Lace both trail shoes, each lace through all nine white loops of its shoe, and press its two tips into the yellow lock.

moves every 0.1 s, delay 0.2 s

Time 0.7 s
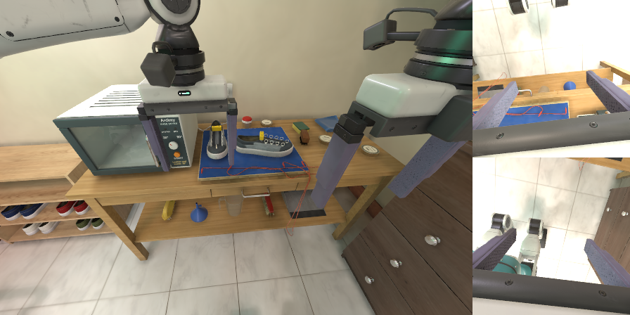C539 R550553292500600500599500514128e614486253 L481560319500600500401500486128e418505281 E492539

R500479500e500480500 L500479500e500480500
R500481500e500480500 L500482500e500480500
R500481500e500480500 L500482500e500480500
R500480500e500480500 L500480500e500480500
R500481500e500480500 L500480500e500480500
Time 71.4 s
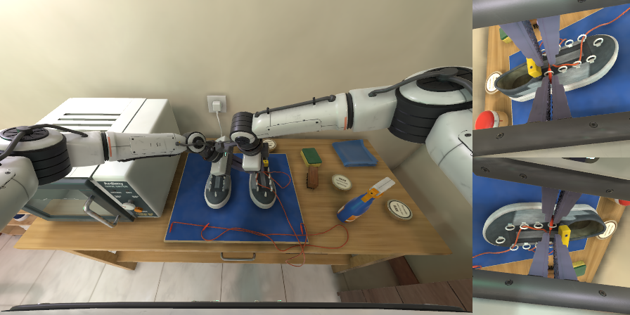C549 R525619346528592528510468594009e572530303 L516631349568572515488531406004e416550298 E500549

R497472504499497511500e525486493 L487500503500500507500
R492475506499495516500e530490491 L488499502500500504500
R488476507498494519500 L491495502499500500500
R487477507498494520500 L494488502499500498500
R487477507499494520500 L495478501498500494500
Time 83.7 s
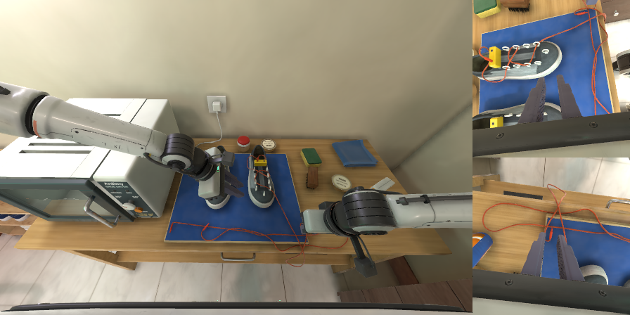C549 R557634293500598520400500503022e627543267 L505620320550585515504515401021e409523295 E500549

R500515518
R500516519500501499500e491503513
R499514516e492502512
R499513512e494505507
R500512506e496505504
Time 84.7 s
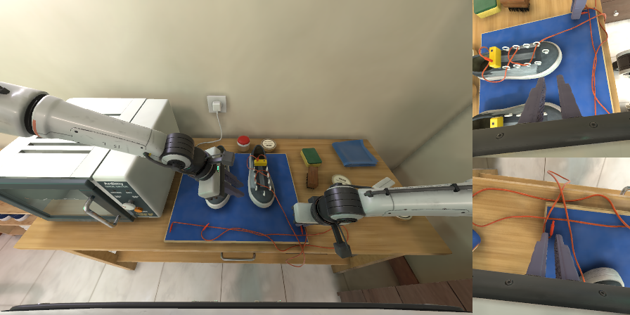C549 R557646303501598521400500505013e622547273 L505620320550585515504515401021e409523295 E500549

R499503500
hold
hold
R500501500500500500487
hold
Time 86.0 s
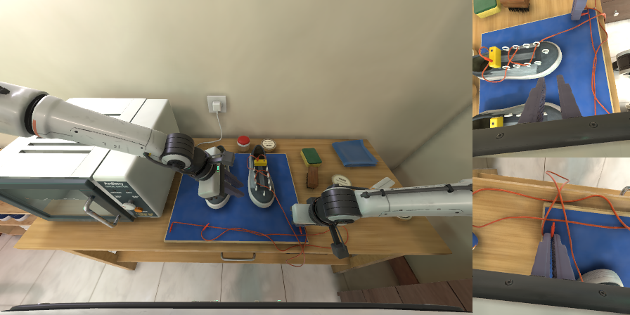C549 R556646303502598521400501505005e621548274 L505620320550585515504515401021e409523295 E500549

R492479509499520507500
R491489509498527510500
R490495512498530511500
R489496513499530511500
R488496513499530511500
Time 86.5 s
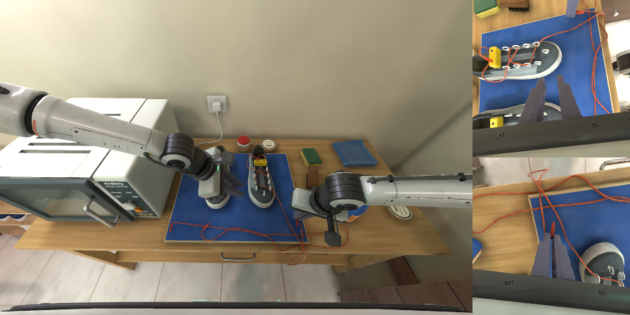C549 R553638306497598520406490533005e623546273 L505620320550585515504515401021e409523295 E500549

R489497514499530511500e497503502 L501500501499500500500
R489497513499528510500 L506502505493501500500e502513503
R490497513499527510500 L512504509486501499500e506528506
R490498513499528510500 L515505509482501498500
R489497514499529510500 L516505509481501498500
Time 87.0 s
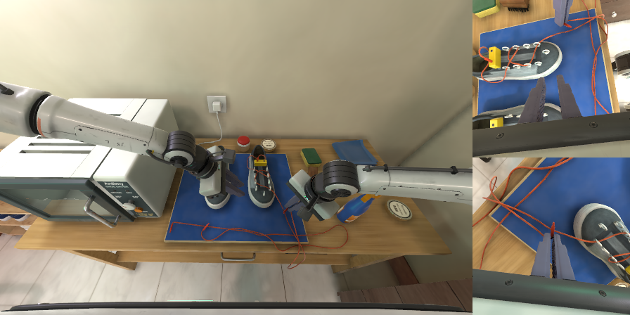C549 R546636315488597522448475581005e621549274 L507621321550586508503507400021e410529297 E500549

R488496513499530511500 L517506507480502497500
R488497513499530511500 L517508504480502497500
R486500511499523509500 L516510501482501498500
R483502507500513505500 L514510499485500498500
R487502504500506502500 L508507499491500499500
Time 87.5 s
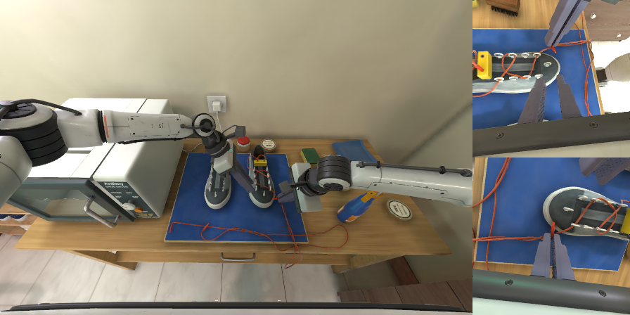C549 R541635321483595528499472596005e620553274 L515624325554581477500473404021e420544300 E500549

R494500502500502501500
L500500501500499500500
hold
hold
hold
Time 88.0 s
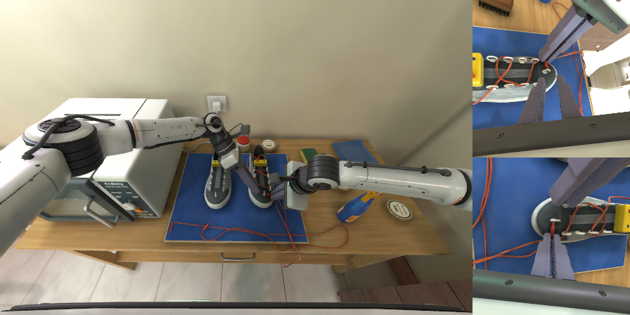C549 R535635324481594530513473595005e616556277 L519626324555576465499459409021e429551301 E500549

L500500500
hold
hold
hold
hold
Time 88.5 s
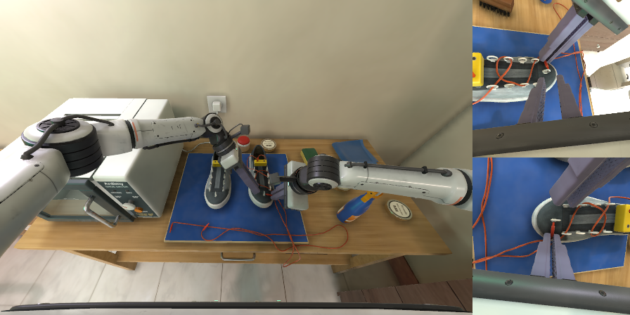C549 R535635323481594530513473595005e616556277 L519626324555576465499459409021e428551301 E500549

hold
hold
R497500500500501500500 L502502500500501507491
R495499501 L503504499500501515500
R495499501 L504504498500500518500
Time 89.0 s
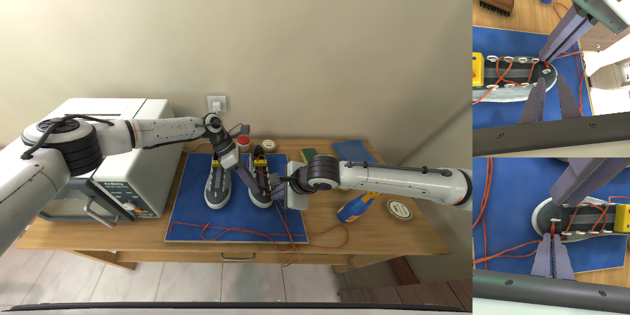C549 R535635323481594530513473595005e616556277 L519627325554577465500459409021e431550302 E500549

R494498501 L502504499501500519500
R493498500 L502503499501500518500
R494498500 L503503499501500517500
R495498500 L503504498500500511500
R495497499 L504506498
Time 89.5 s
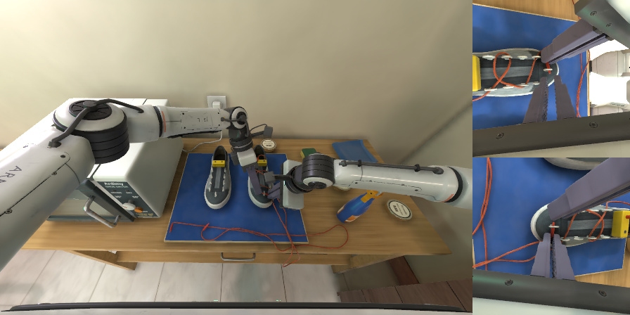C549 R532634324482594530514473595005e614557279 L521629324525590465513461409012e450543303 E500549

R496498499 L503508498
L504507498
L503504499
hold
hold
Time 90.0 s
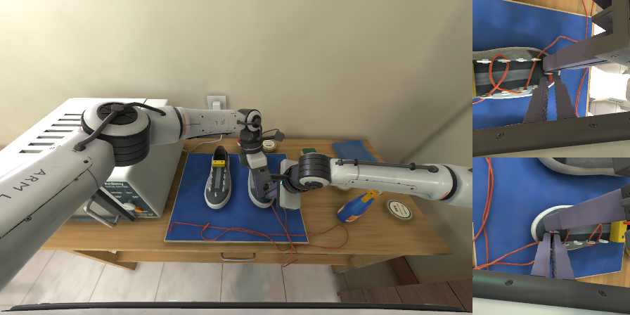C549 R530633323482594530514473595005e613557280 L523632323519592465515462409012e454544302 E500549

L500500500500500500487
hold
hold
hold
hold
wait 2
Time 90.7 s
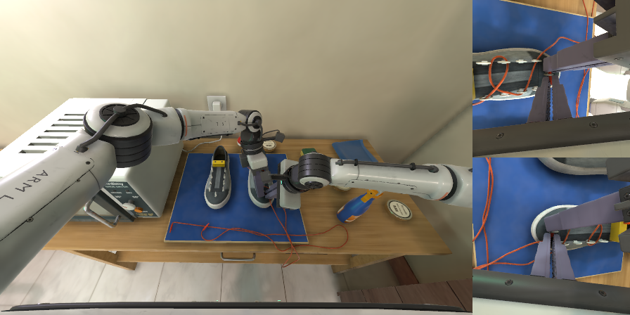C549 R530634323482594530514473595005e613557280 L523632323519592465515462409004e455545302 E500549

hold
R500500501500500500510
R500500501500500500506
hold
hold
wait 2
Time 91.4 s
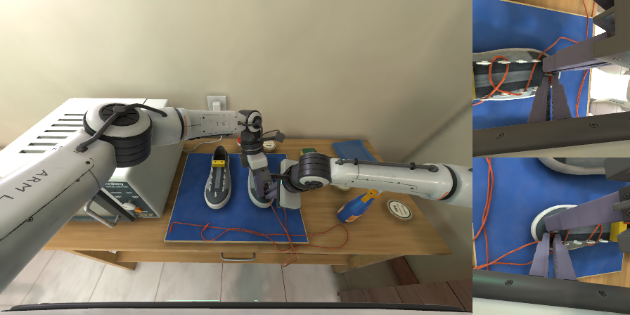C549 R530634324482594529514473595013e613557280 L523632323519592466515463409004e455545302 E500549

R501496499
R503490497
R503489497 L497499500
R501494498 L492496501
R500496500500500500507 L488494502
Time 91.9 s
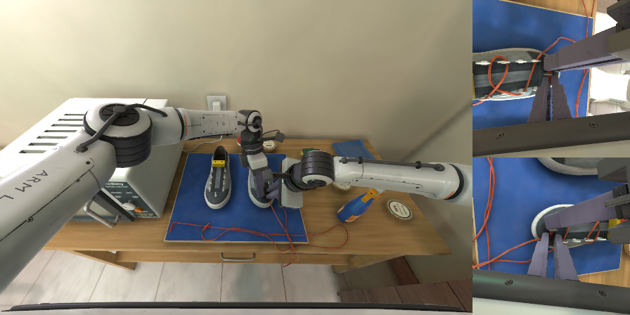C549 R531631323482594530514472595011e614556280 L523632323519592465515462409004e455545302 E500549

R500491501e499492503 L487494502
R500489502498500499500 L488495501
R499491503495499498500 L490496501
R498493504492498496500 L491496501
R498494504491498495500 L492496500
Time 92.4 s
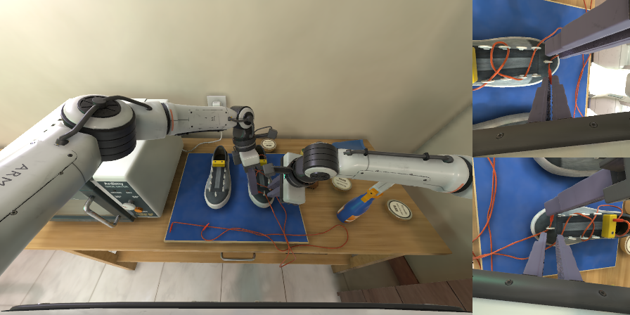C549 R531626324483595526513476596018e613552282 L516629324519592466515463409004e447542303 E500549

R498495505490498495500 L494496501504501497500e484488501
R499497505490498495500 L499496504512502491500
R498497505490498496500 L503496506517504487500
R497496505490498496500 L506496507518505486500
R498496506490498495500 L507496508518504486500
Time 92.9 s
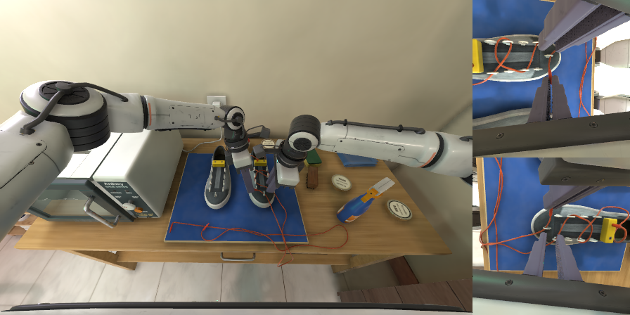C549 R530624326491599507507494600018e604549290 L514627325529593479508476403004e435536303 E500549

R498496506490498495500 L507497508518504485500
R498496505490498495500 L508497508518504485500
R498496505490498495500 L509497508518504486500
R499497504492498496500 L507497506514503489500
hold
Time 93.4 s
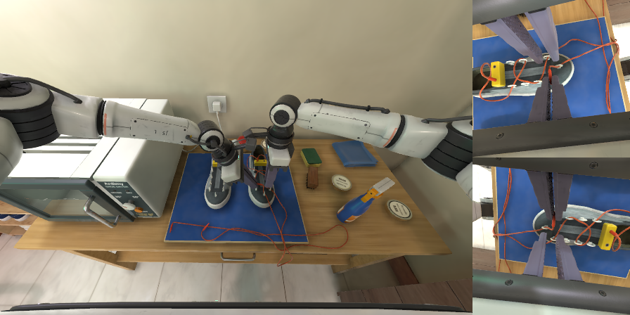C549 R529621329500599487504513599018e591547297 L519625329553584508498510401004e421533301 E500549

R500500501
L500500499500500500500
hold
L500500500
hold
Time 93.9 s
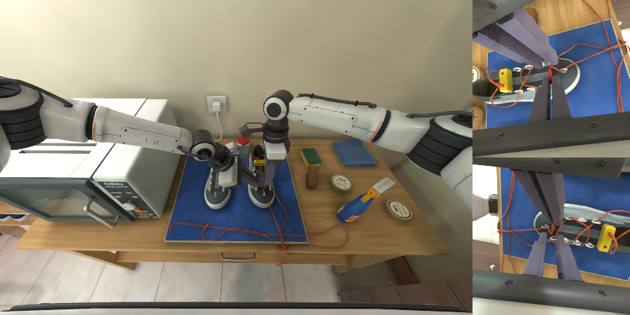C549 R529621330502599484503516599018e588547298 L519625330557581512498516401004e419533300 E500549

R499501500500500500495
R497504499
R496506499
R496507500
R496505500
R498502500500500501500
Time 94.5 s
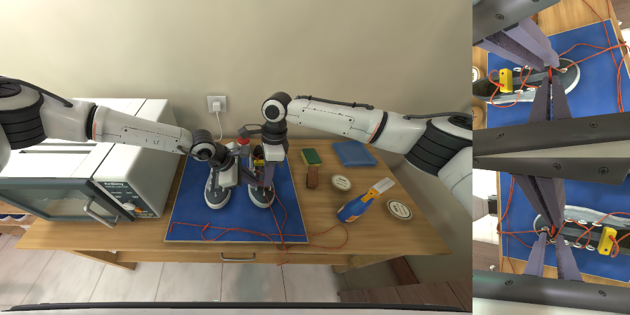C549 R527623329502599484503516599013e587548298 L519625330557581512498516401004e419533300 E500549

hold
hold
R500500499500500500487
hold
hold
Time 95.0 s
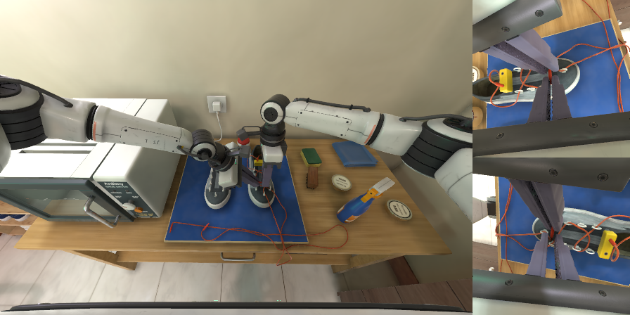C549 R527624330501599484503516599013e587549298 L519625330557581512498516401004e419533300 E500549

hold
hold
R500500500
hold
hold
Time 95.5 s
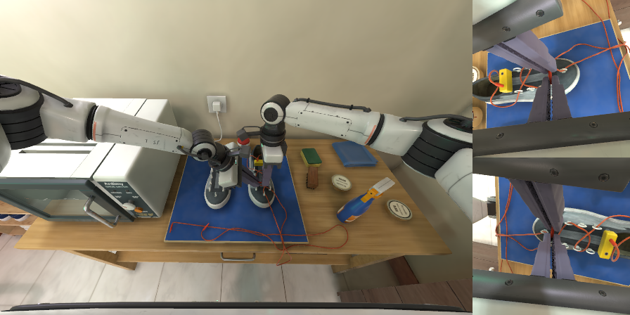C549 R527624329501599484503516599004e587549298 L519625330557581512498516401004e419533300 E500549

L500500501500500500510
L500500501500500500508
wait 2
R501502500500500497500 L495498499
R502505500500500492500 L486493498
R503507500501500489500 L483497499500500497509
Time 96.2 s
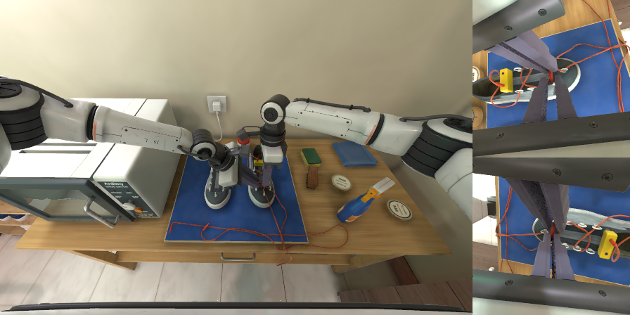C549 R527624329502599484503516599004e586549298 L519625330557581512498516401012e418533300 E500549

R503508500501500487500 L487509499500500492500
R504508501500500486500 L491519499500499489500
R504508500500500486500 L491520500500499488500
R503506500500500489500 L492515500500499491500
L496507500
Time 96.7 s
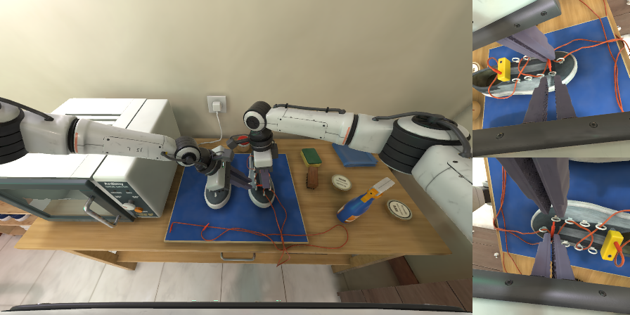C549 R528628329521596484506515599004e576549301 L513627329565575512500516401015e408540296 E500549

R500501500500500499500 L500501501
hold
R500500500
hold
hold
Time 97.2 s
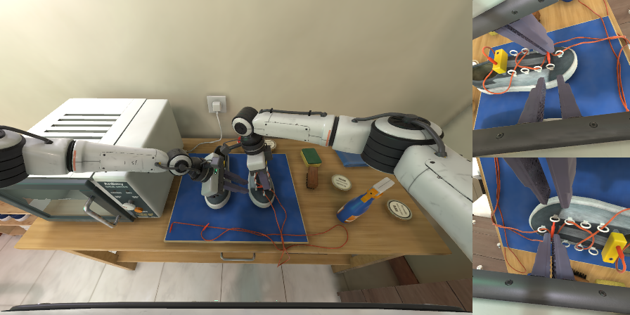C549 R529629329531594484508515599004e570550302 L511631330571570513502516401021e403548293 E500549

R498501500 L502501500500500500491
R496503500 L504502500
R494504500 L504502500
R494503500 L504502500
R494502500 L504502500
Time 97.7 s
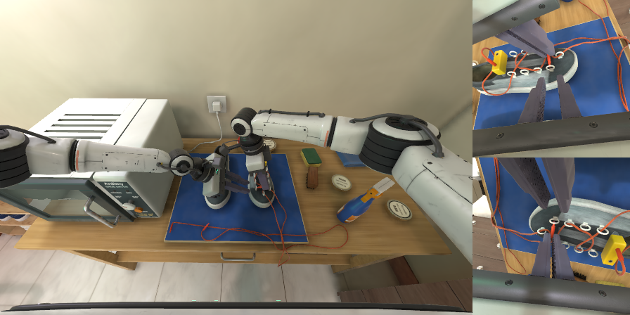C549 R528630329531594484508515599004e570550302 L512632330571570513502516401021e404548293 E500549

R495502500 L505502499
R495502500e495497501 L506503500
R495502500 L507504501
R496501500 L507505501
L507504501
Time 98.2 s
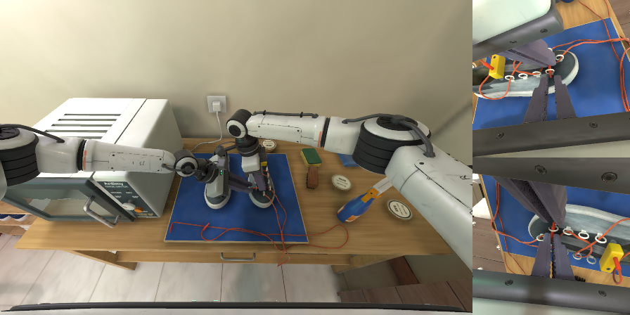C549 R525631329531594484508515599004e566550302 L515633330571570513502516401012e408549295 E500549

L505502500
L501501500
hold
L500500501500500500487
hold
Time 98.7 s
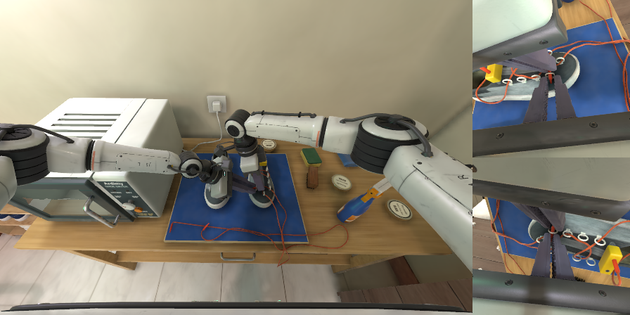C549 R524631329531594484508515599004e565550302 L517634330571570513502516401012e410550296 E500549

hold
hold
hold
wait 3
R500500500500500500510
R500500500500500500507
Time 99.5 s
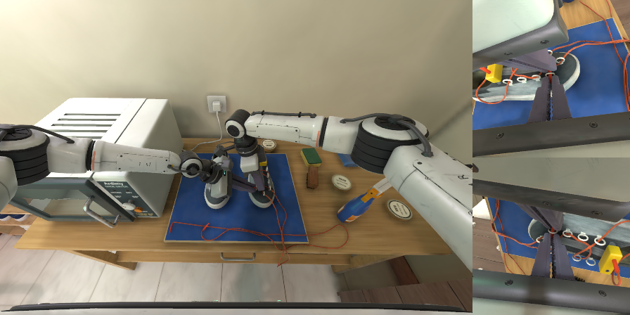C549 R524631329531594484508515599004e565550302 L517634330571570513502516401004e410550295 E500549

hold
hold
hold
hold
R500496501 L500500499
R499488501
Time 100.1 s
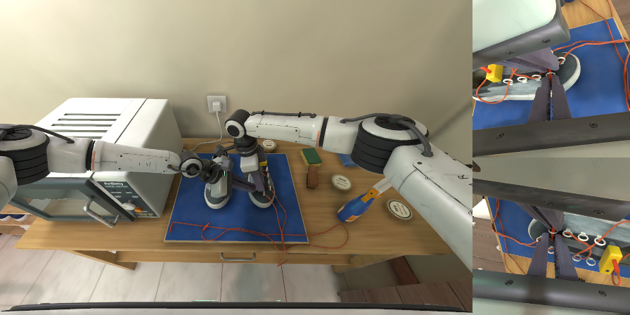C549 R524631329531594484508515599011e565550302 L517634330571570513502516401004e410550295 E500549

R498483502500500501507 L497500500500500502500
R499482502 L491501500500500505500e503484504
R499487501500500505500 L486502500500500508500
R497495500500500511500 L485502501500500510500
R496500500500500515500 L486502501500500508500
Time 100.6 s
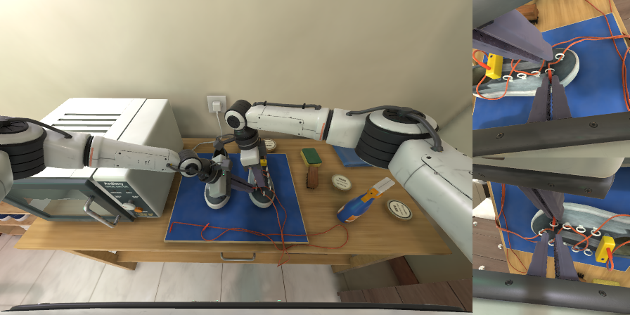C549 R524624330527595484507515599011e568546302 L514635330566574513501516401004e411544297 E500549

R495501501500500517500 L489501501
R494501501500501517500 L493495500499500506500
R494501500500500516500 L497486500499500516500
R496501500500500516500 L501480501500500524500
R496501501500500517500 L502479502501500526500
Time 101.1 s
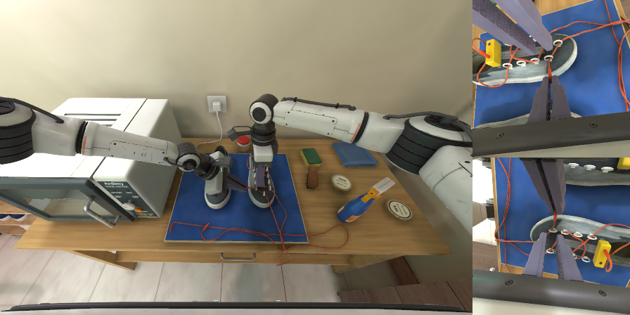C549 R521624330501599484503516599018e582549300 L509634330555582512499515401004e412538298 E500549

R496500501500500513500 L502483502500500520500
R498500500500500506500 L501492501500500509500
hold
hold
hold
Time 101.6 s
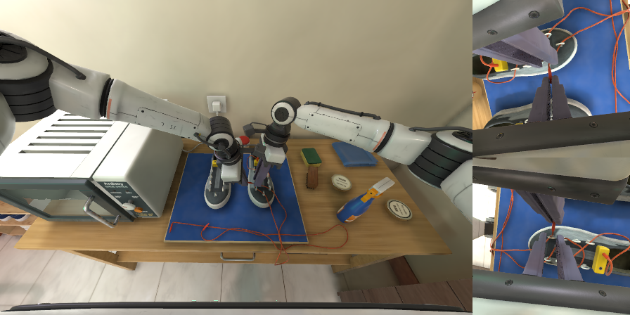C549 R519624331480597484500516599018e592553295 L509626331526596513494515401004e431521302 E500549

hold
hold
hold
hold
hold
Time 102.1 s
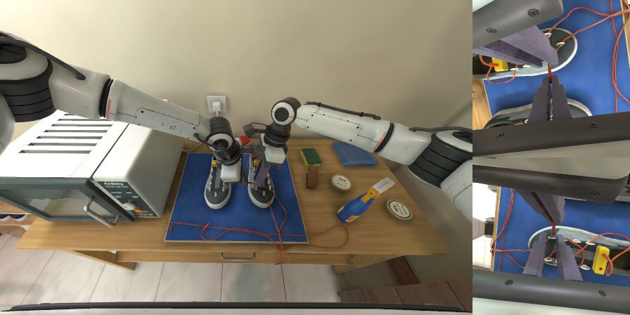C549 R519624331480597484500516599018e592553295 L509626331526596513494515401004e431521302 E500549

L500499500
Le502498500
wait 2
R497503500500500500494
R495505500
R494506500500500501500
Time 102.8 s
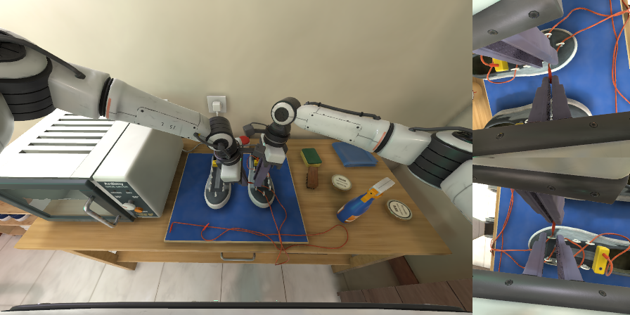C549 R519624331480597484500516599018e592553295 L509626331526596513494515401004e431521302 E500549

R495505500
R496503500
hold
hold
R500500500500499500488
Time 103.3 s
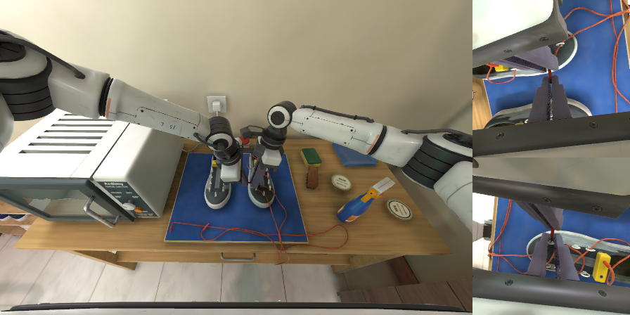C549 R517626331479597484499516599012e590555295 L509626331526596513494515401004e431521302 E500549

hold
R500500500500500500500
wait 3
L500500500500500500510
L500500500500500500508
hold
hold
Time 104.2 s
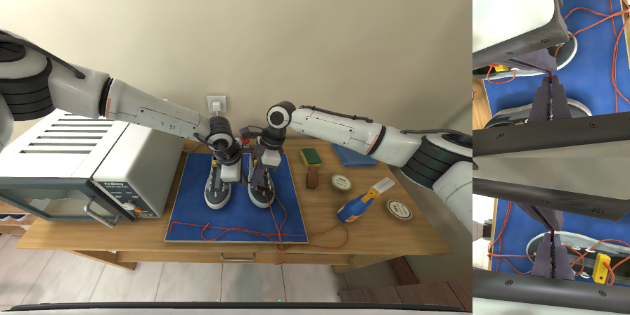C549 R517627331479597484499516599004e590555296 L509626331526596513494515401004e431521302 E500549

hold
hold
R501499500 L496497499
R502498500 L489490499
R501486502e502490502 L487488499500499496509
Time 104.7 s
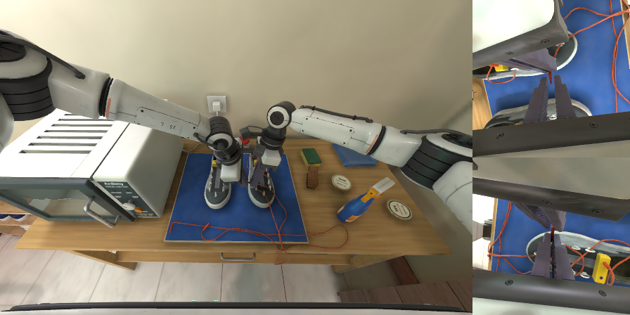C549 R517627330479597484499516599004e590555295 L508625331526596513494515401012e430520301 E500549

R498466505 L492491500500498489500
R495453508502500500500 L495494500499497484500
R495451508507501501500 L496495500499497482500
R496451508511502502500 L498496500500497486500e474509492
R498450509513502502500 L499498500e489502496
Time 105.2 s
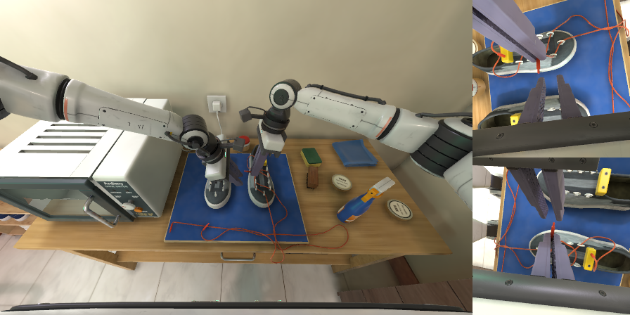C549 R516608333478597490500511599004e592545297 L504620331546588514501515401021e413523297 E500549

R498450509513501502500
R498451508513501502500
R497451508513502502500e507474496
R497450509514502501500
R497449509514501501500
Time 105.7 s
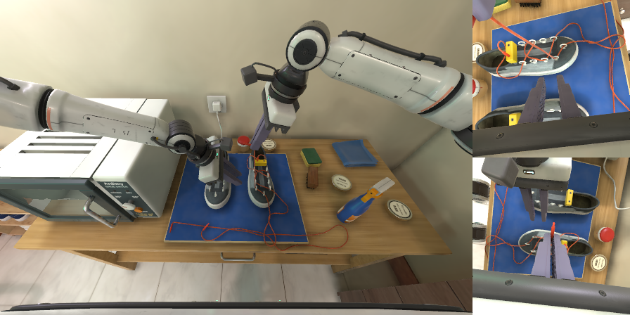C549 R514580338475595516503485599004e597532295 L504619331550585515504515401021e410524296 E500549

R497449509513501502500
R497450508512502502500
R497450508510502502500
R495450508509501501500
R494450509509500501500e491474498
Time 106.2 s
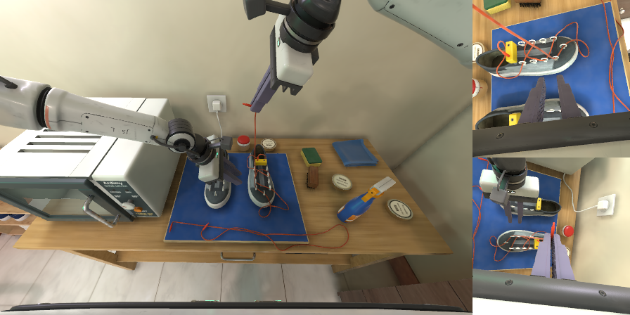C549 R513551343473588539507462592004e597519293 L504619331550585515504515401021e410523296 E500549

R495450509508501501500e491474497
R495450508508501501500e489476497
R495450508509501501500e489478496
R494450508509501501500e488477495
R495450508508501502500e487477494
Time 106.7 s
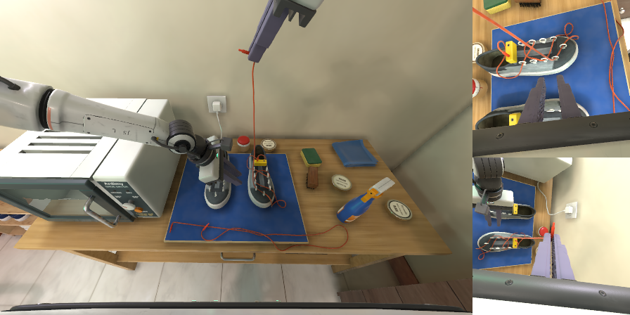C549 R510526347472581551508449586004e592509292 L504620331550585515504515401021e410524296 E500549

R495450509508501502500
R496455508508501501500
R496463506507501501500
R497475504505501501500
R499490502
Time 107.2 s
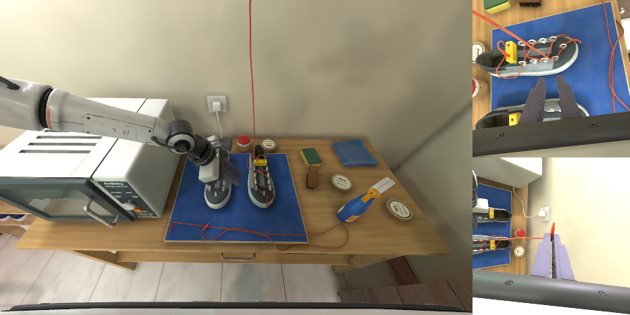C549 R507498351471572564512437577004e583495289 L504620331550585515504515401021e410524296 E500549

R501498501501500500500
hold
hold
hold
hold
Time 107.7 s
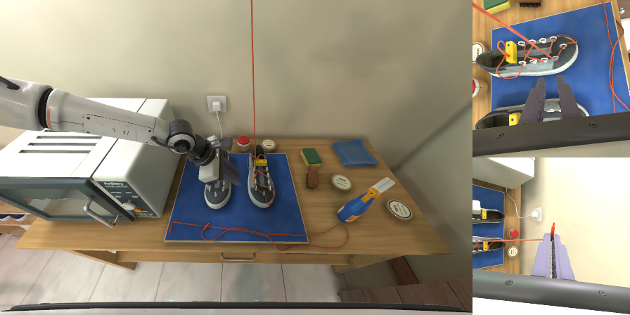C549 R507495352471570565512435575004e583494288 L504620331550585515504515401021e410524296 E500549

hold
hold
hold
hold
hold
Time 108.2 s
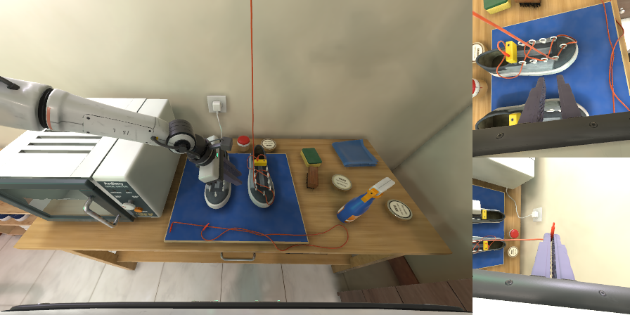C549 R507495352471570565512435575004e583494288 L504620331550585515504515401021e410524296 E500549

hold
hold
hold
hold
hold
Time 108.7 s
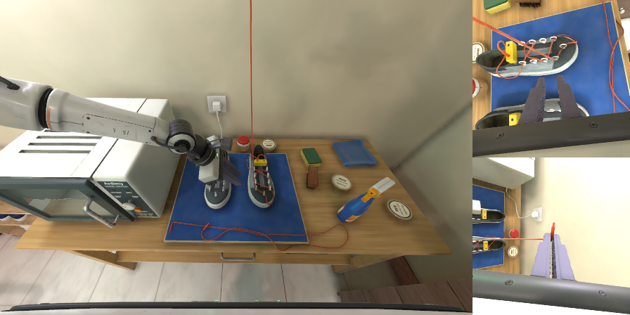C549 R507495352471570565512435575004e583494288 L504620331550585515504515401021e410524296 E500549

hold
R526505502497500497500
R554511504493501494500
R565513505491501494500e528506492 L501500500
R563513504491501493500e525504491
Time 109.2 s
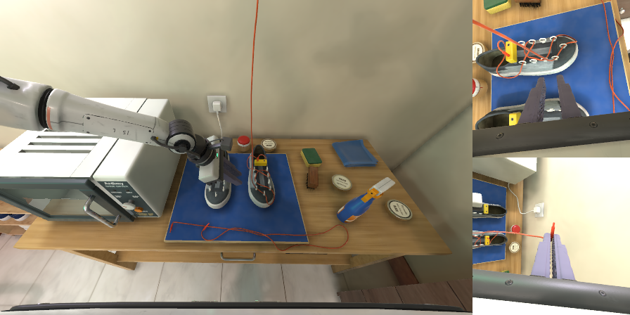C549 R519498353475574562510438578005e588496287 L504620331550585515504515401021e410524296 E500549

R561513499492501492500e523505491
R560516493492501493500e526509490
R557519484495501496500e535515485
R551523476e543522479
R542530470e545528474
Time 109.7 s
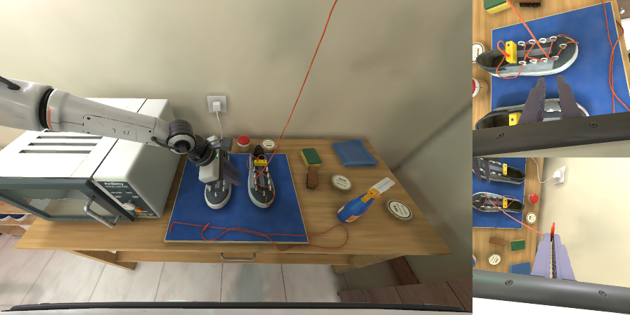C549 R552507350484584551505449586005e605501281 L504620331550585515504515401021e410524296 E500549

R531539469e540529473
R511548477e529528479
R493555487498500499500e517524488
R482558498
R480557507
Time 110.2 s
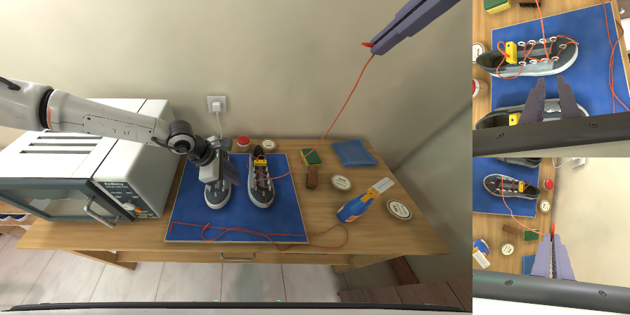C549 R564530337486585551504449586005e624517268 L504620331550585515504515401021e410524296 E500549

R483554520499500501500
R488550531
R492546540
R495543544e489515516
R496542545e487514517
